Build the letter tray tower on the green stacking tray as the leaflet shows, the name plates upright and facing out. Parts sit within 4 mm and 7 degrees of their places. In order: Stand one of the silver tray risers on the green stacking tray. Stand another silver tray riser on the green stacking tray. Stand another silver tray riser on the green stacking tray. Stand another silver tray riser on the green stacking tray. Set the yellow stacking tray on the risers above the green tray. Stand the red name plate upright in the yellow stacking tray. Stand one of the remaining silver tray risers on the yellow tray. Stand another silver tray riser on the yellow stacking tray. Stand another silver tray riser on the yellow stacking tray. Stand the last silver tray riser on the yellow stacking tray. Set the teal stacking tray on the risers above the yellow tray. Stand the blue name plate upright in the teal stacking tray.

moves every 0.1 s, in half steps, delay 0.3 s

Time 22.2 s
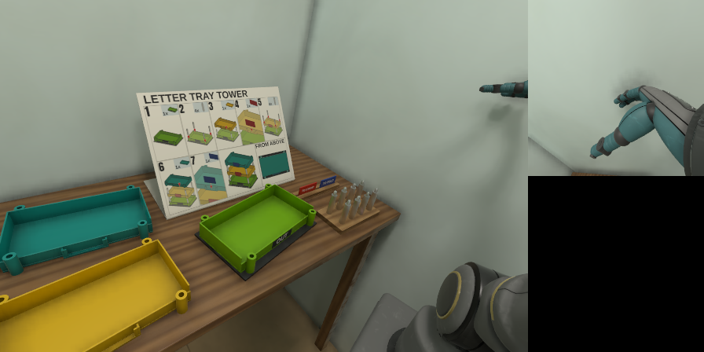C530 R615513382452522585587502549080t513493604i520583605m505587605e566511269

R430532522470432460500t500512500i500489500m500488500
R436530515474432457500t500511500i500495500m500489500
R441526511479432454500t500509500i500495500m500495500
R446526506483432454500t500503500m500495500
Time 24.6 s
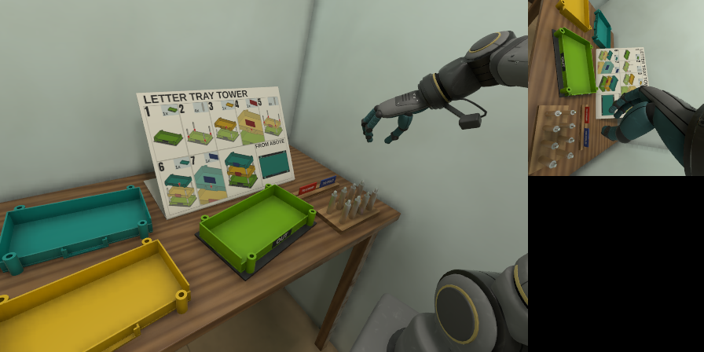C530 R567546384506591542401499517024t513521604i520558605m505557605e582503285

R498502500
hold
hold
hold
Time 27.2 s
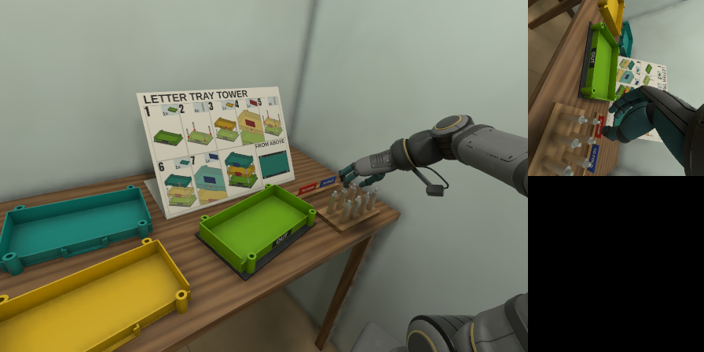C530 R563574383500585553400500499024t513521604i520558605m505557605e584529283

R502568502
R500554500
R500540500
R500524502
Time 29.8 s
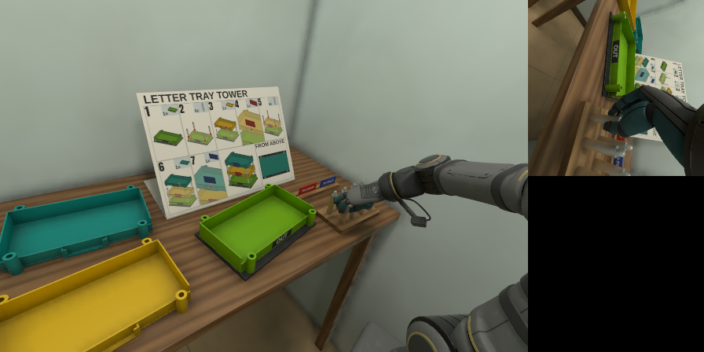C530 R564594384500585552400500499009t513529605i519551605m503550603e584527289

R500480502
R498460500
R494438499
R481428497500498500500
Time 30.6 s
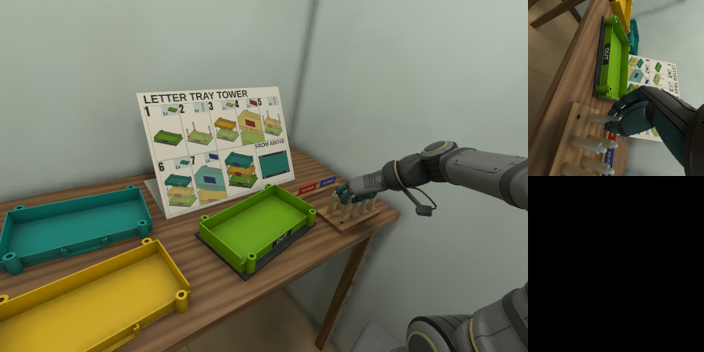C530 R563585384500585552400500499009t512529605i519550604m503549603e585528286

R367492475498484500500
R367494475496484501500
R367496473496484501500
R367496473496484501500
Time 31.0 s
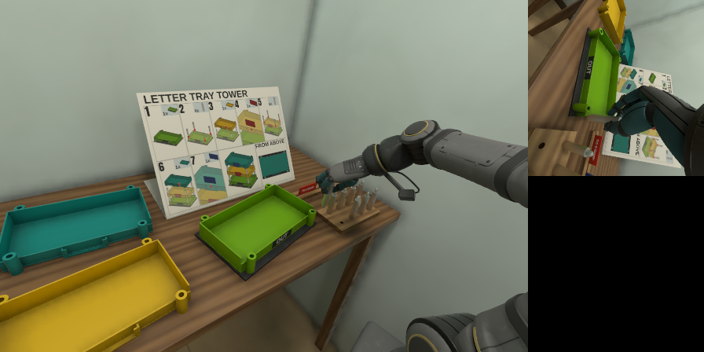C530 R546578380496586551400500492008t512529605i519550604m503549603e584528284

R367496473498484500500
R367494473498484500500
R367494473498484500500
R367494475498484502500
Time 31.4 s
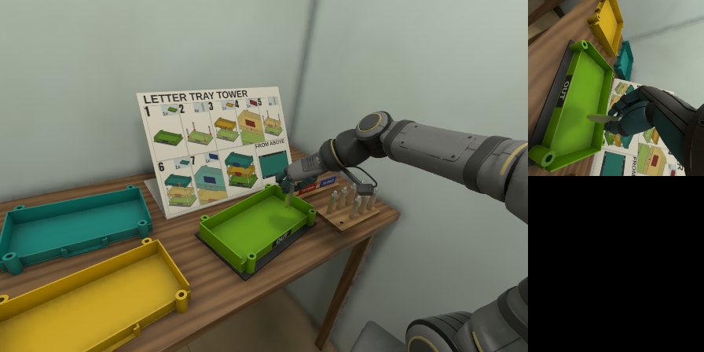C530 R522577375492587549402501482008t512529605i519550604m503549603e583527288

R369498474498486502500
R378504477498486502500
R404514481498488500500
R436520489
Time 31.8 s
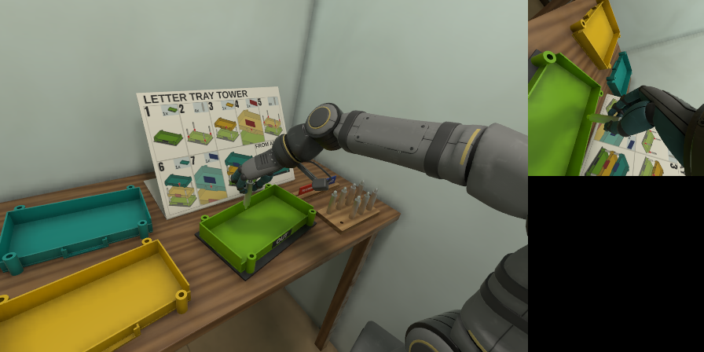C530 R499576369488588547404501473008t512529605i519550604m503549603e579526298

R469518496
R488510500
hold
hold
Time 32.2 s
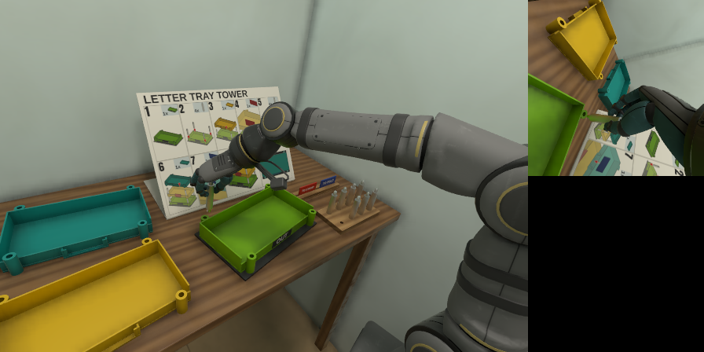C530 R481578365485588545406501466008t512529605i519550604m503549603e573527308

hold
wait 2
R502500502
R504504501502500498500
R505506503501500496500
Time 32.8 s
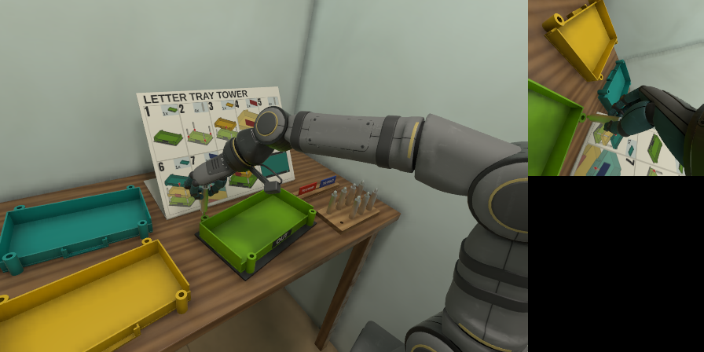C530 R479579365484588545406500466008t512529605i519550604m503549603e572527309

R504508501
R502506502
R500506502
R500506502
R500510502
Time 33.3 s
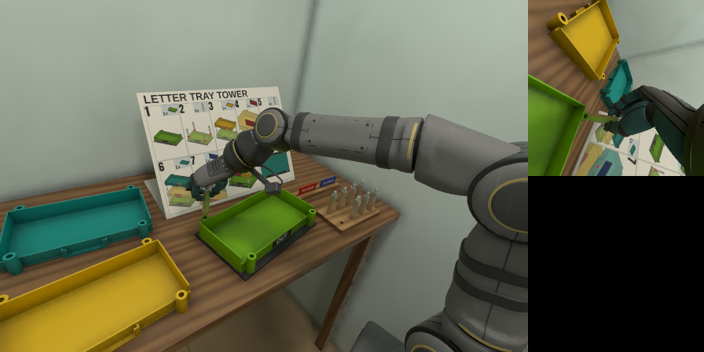C530 R480581365486588545406502466008t512529605i519550604m503549603e572527309

R500512500
R500512500
R500512500
R500512502
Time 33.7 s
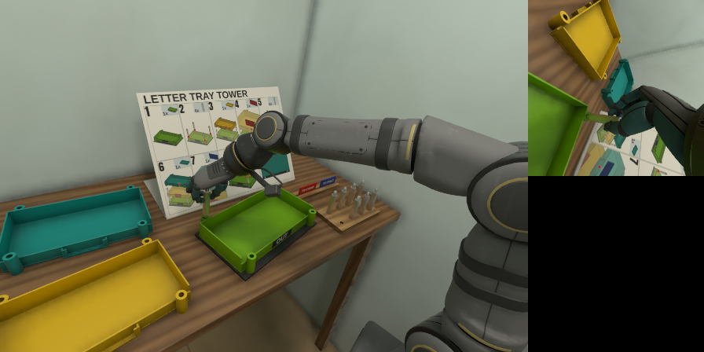C530 R480582366486588545406502466008t512529605i519550604m503549603e572527309

R500510502
hold
R500502500
hold
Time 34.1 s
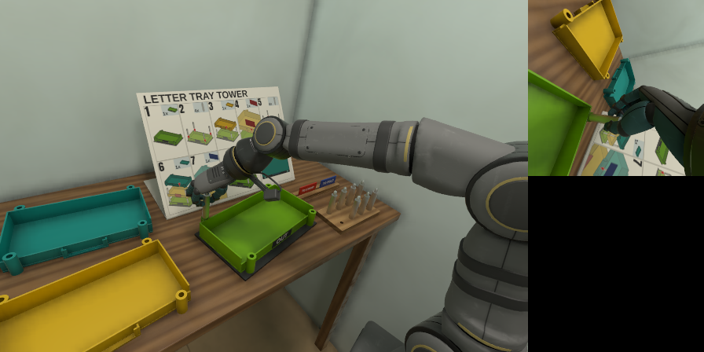C530 R480584365486588545406502466008t512529605i519550604m503549603e572527310

hold
Rt500504499i500498499m500498499
R500498502t501500500i500499500m500499500
Rt500499500i500501500m500501500
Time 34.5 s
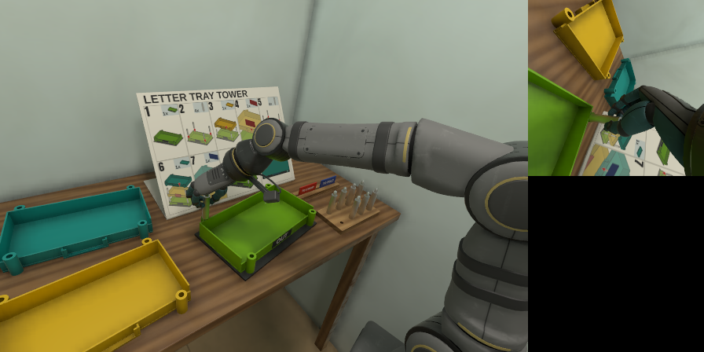C530 R480585365486588545406502466008t512529605i519550604m503549603e572527310

R500494502t500499500i500502500m500502500
R500476500t500498500i500503500m500503500
R500452500t500497499i500503500m500503500
R500432500t500492499i500506501m500507501
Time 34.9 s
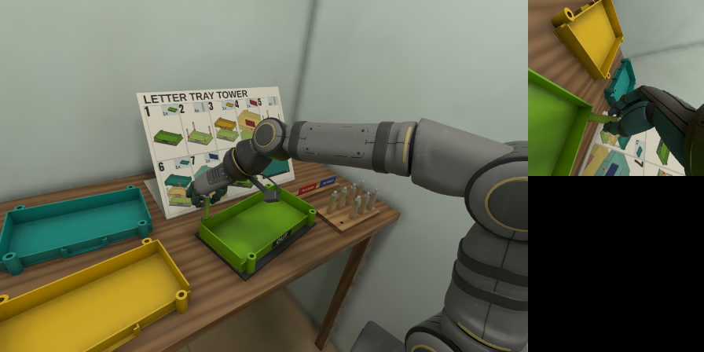C530 R480585365486588545406502466011t512527606i519551604m503550603e572527310

R507426503t500494499i501505501m501506502
R528442512502504502500i501503501m502504502
R558466522505510503500t501499500i501500500m502501501
R589490532505516505500
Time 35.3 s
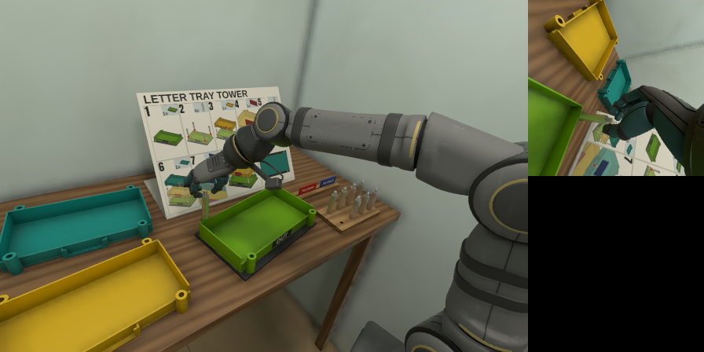C530 R480578365486588545406502466017t512524605i519555604m503554603e572527309

R613504538505520505500
R623512543507522505500
R628516546507524505500
R628518546507524503500
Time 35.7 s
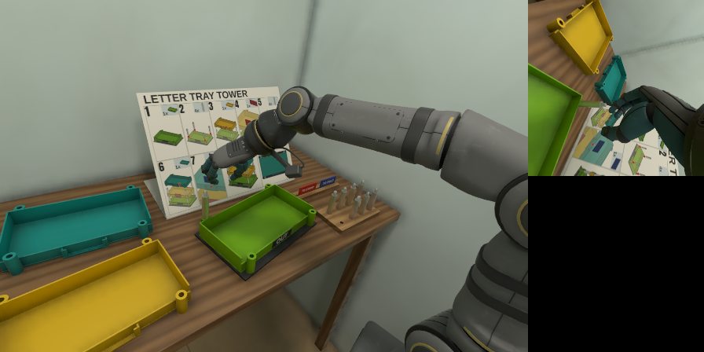C530 R490570369486587548404501472025t513520605i520557605m505558605e576526303

R630516546505524503500e514506454
R628516544502524502500
R628516546500524500500
R626516547497524496500
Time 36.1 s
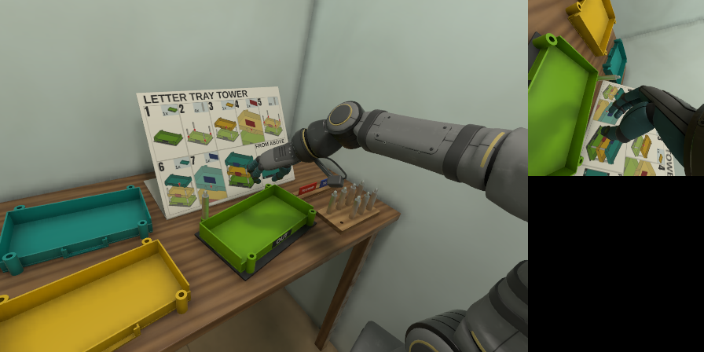C530 R513573377491584553401498485025t513520605i520557605m505558605e582527292

R626516547497524496500
R624518545497524496500
R617522542497522496500
R590528534497516496500
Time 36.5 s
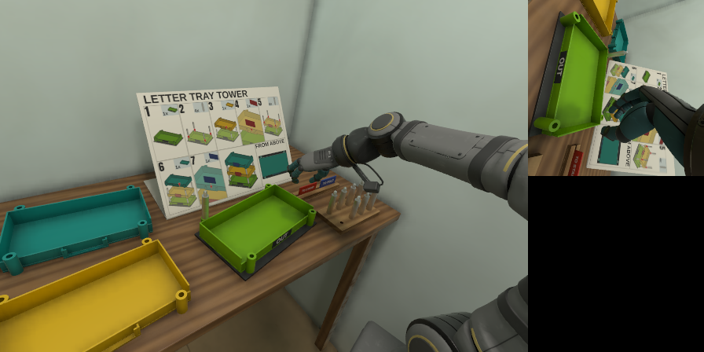C530 R536576385498584554400498500025t513520605i520557605m505558605e583527288

R558530522497510496500
R528524512500506498500
hold
hold
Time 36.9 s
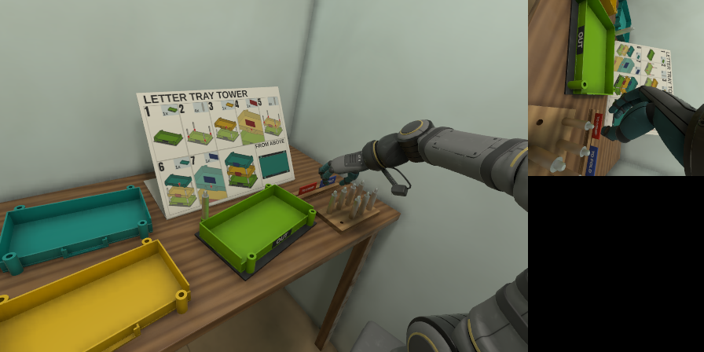C530 R555580392506585553401499511025t513520605i520557605m505558605e583527289

hold
R496512501498500500500
R496528501
R498546500
R500552500
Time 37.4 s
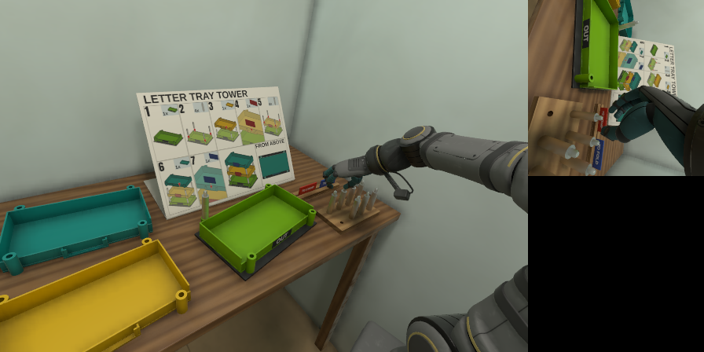C530 R557582393507584553401500514025t513520605i520557605m505558605e583527290

R500548500
R498536500
R498522500500502498500
hold
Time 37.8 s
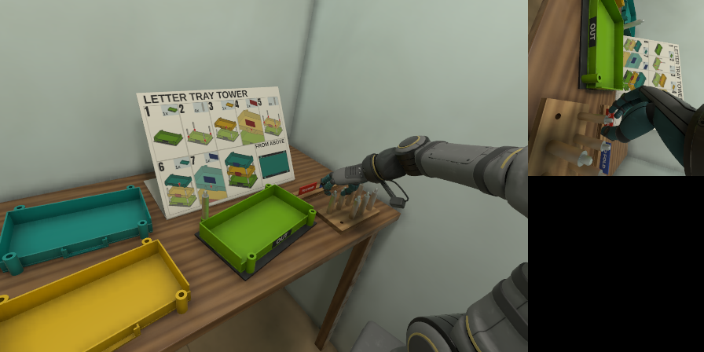C530 R557589393507585552401500514025t513520605i520557605m505558605e583527292

hold
R500500502
hold
Rt500505500i498498500m499497500
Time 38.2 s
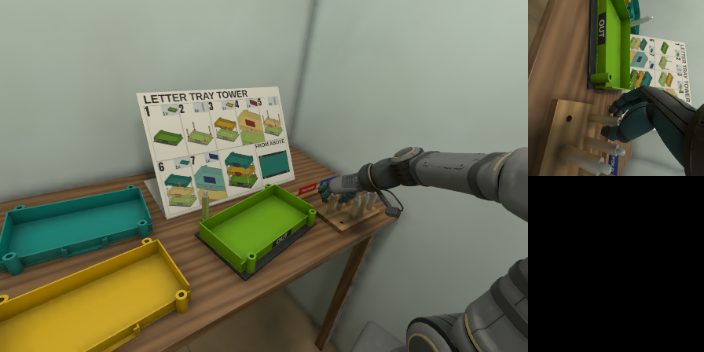C530 R557593393508585552401500514025t513520605i520557605m505558605e583526293

Ri499497500m499495499
Rt500506500i499497500
Rt500506499i500496499m499495498
Rt500506499i500496499m499495498
Rt501506499i500496499
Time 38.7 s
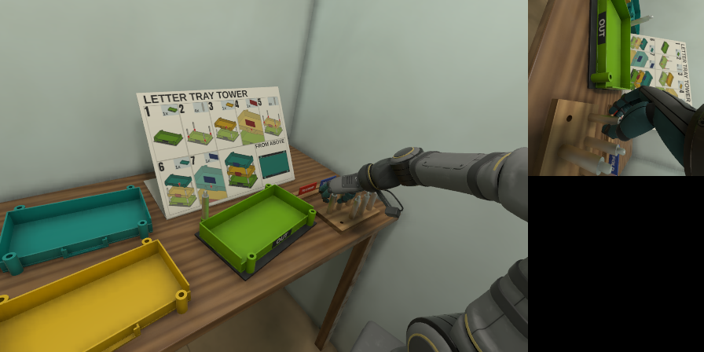C530 R557594393508585552401501514018t513524605i519555605m504554605e583526293

Rt500506499m500496499
Rt500506499i499497500
Rt499507499
Rt499508498
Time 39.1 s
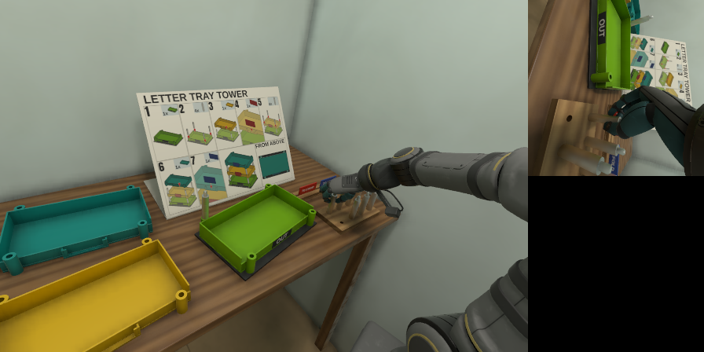C530 R557594393508585552401501514010t513529604i519551604m503551603e583526293

hold
Rt499509497m500496498
hold
hold
R500482500
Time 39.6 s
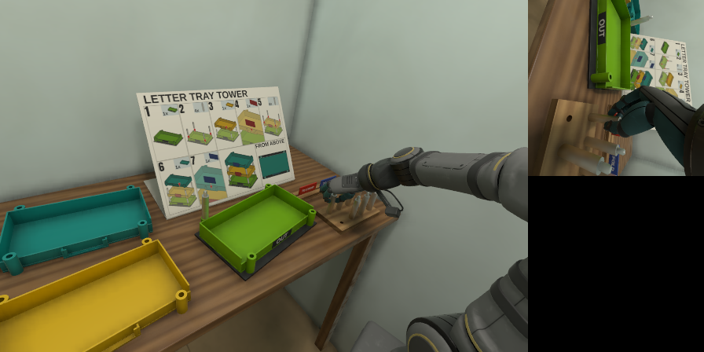C530 R557593393508585552401501514009t513530605i518551605m503551604e583526293

R498464500500498500500
R495440497500496500500
R488430490500492500500
R469434468498484500500
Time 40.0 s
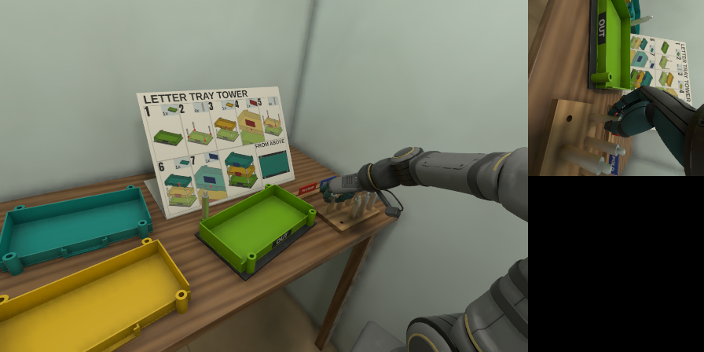C530 R557593393508585552401501514009t512530604i518552605m503551604e583526293

R445450443498474500500e499508462
R424468422496464501500
R415484413496458501500
R410492408496456501500
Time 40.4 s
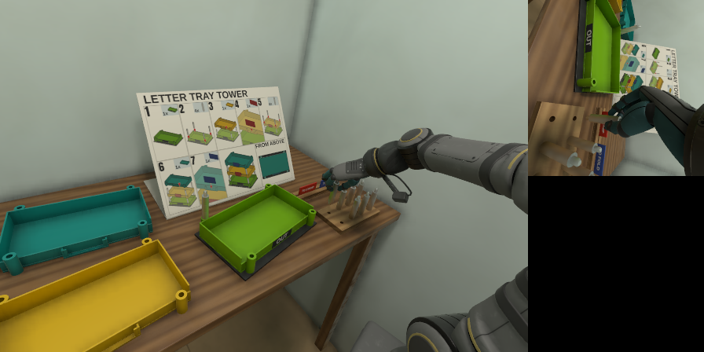C530 R555582391506585552400501510009t512530604i518552605m503551604e584527289

R410494408496456501500
R410494406496456501500
R408494406496456501500
R408496406494456499500e509504493
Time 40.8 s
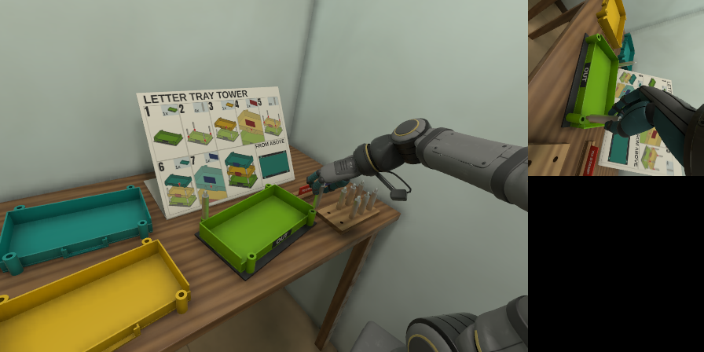C530 R541578376494586551401501487009t512530604i518552605m503551604e585529282

R408496408494456499500e504500499
R410498410496456499500
R417502415496458501500
R436512434496468501500
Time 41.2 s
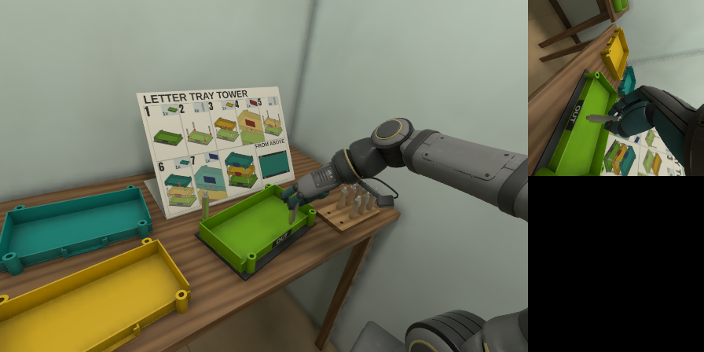C530 R525577359481587546408501461009t512530604i518552605m503551604e588530279

R458520458498480500500
R477518481498490500500
hold
R498502500
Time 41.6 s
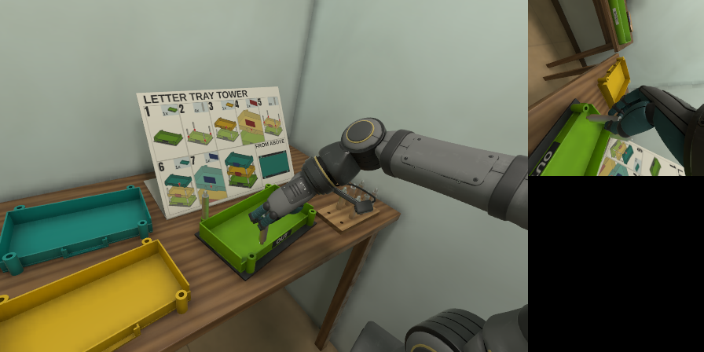C530 R510577343472588538420500440009t512530604i518552605m503551604e588530280

hold
hold
R500502502
R499506504
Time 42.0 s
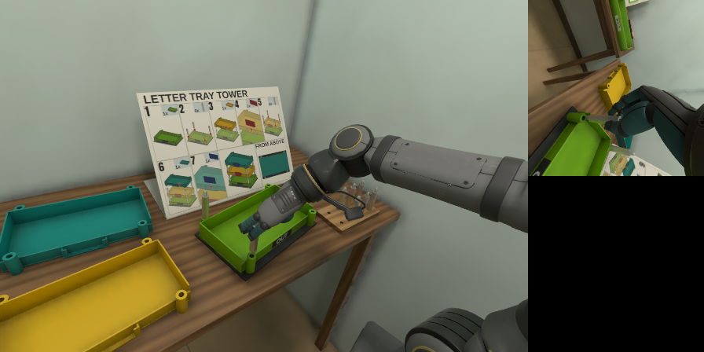C530 R507579341470588536423500437009t512530604i518552605m503551604e588529282

R499508504
R499508504
R500510502
R500510502
R500512502
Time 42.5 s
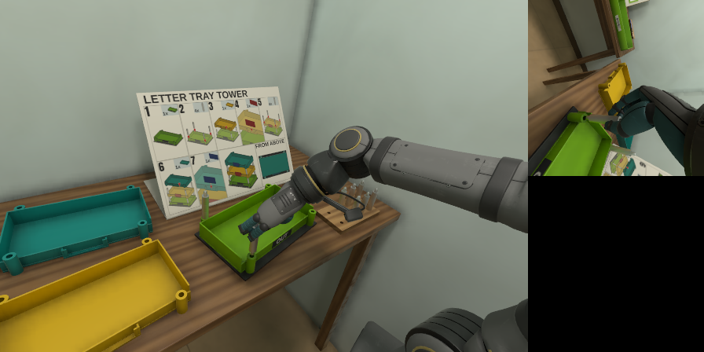C530 R507580341470588536423500437009t512530604i518552605m503551604e588529282

R500512502
R500514502
R500512502
R500510502
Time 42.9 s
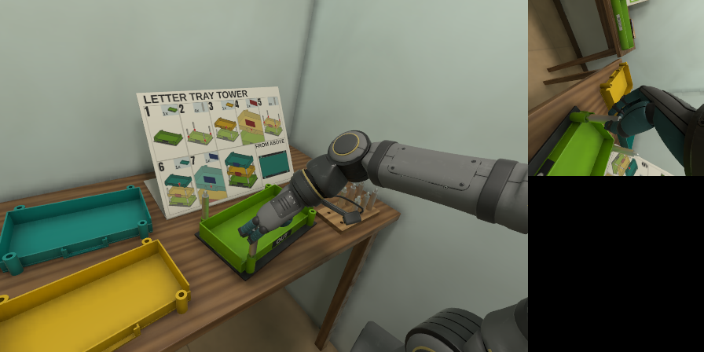C530 R507582341470588536423500437009t512530604i518552605m503551604e588529282

hold
hold
hold
Rt500504499i500498500m500498499
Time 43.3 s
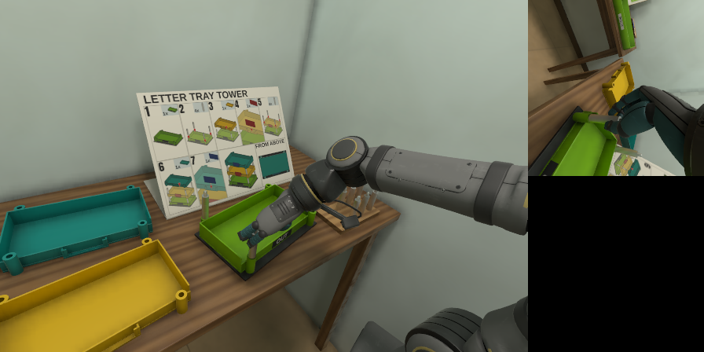C530 R507584341470588536423500437009t512530604i518552605m503551604e588529283

Rt501500500i500499500m500499500
Rt500499500i500501500m500501500
R498494502t500498500i500502500m500502500
R500476502t500498500i500503500m500503500
R500454502t500497500i500503500m500503500
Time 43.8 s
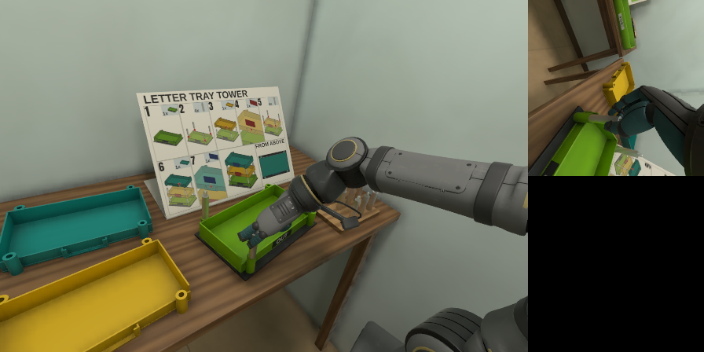C530 R507584341470588536423500437010t512529605i518552605m502551604e588529283

R500434502t500493500i500504500m501505501
R503428504i501502500m502504501
R521442517502508502500i501502500m502502501
R545466534503518504500i501501500e502508473
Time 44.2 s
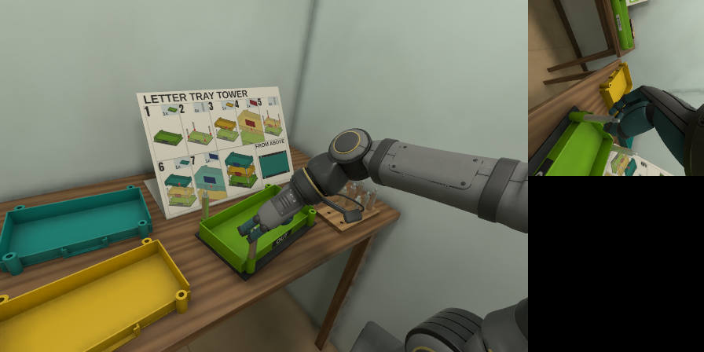C530 R507579341470588536423500437016t512527605i518555605m502555604e588529282

R572490554505530505500i501501500e505512463
R593506570505536507500m501500500e503514463
R602514578505540505500
R607516582504542501500
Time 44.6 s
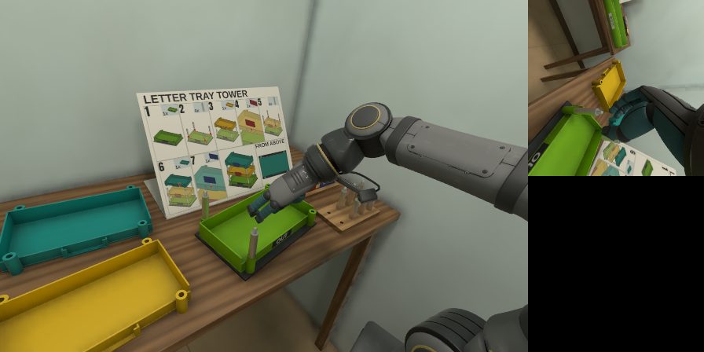C530 R512570344471587539419499442024t512521605i519557605m505557605e589530280

R607516582502544498500
R607516582502544498500
R607516584500544498500
R605516584500544498500e479490519
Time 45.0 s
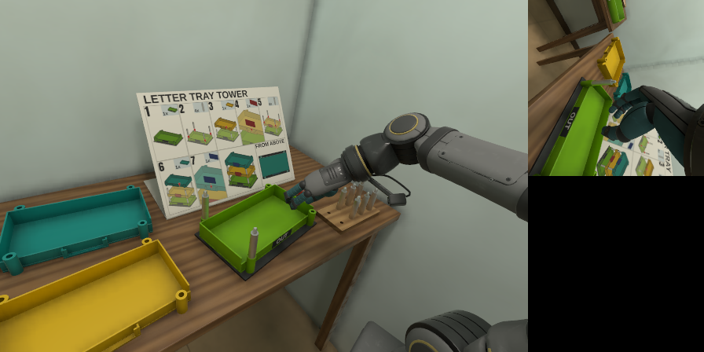C530 R530572358479585548407498463024t512521605i520558605m505557605e589532275

R605514584500544498500e478488527
R605516584501544496500e481486533
R605518582502542498500e488486540
R598522577504540497500e490488542
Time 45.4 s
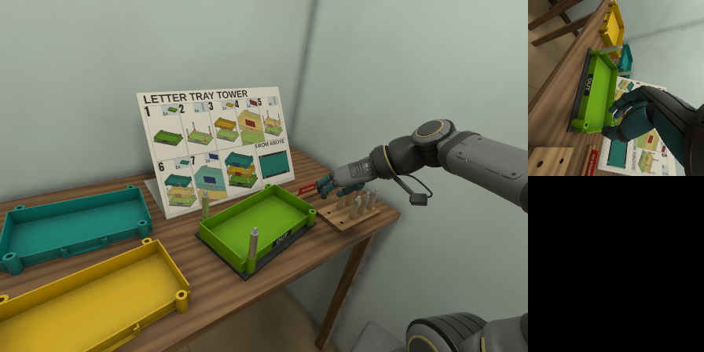C530 R549575373493586551401498488024t512521605i520558605m505557605e587531276

R573528558504530497500
R546532538502520498500
R521524519
hold
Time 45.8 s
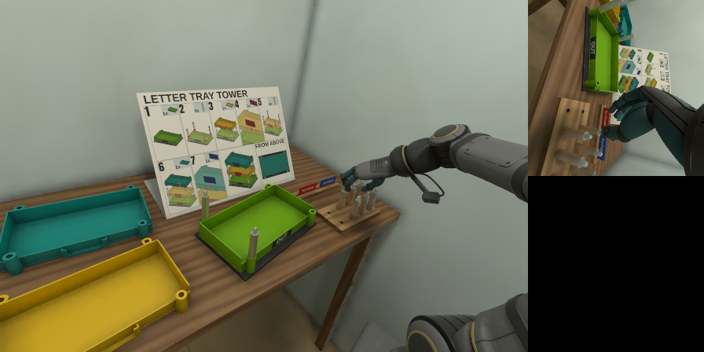C530 R567579386506585552401499513024t512521605i520558605m505557605e584528283

hold
R500500502
hold
R500502502500502500500
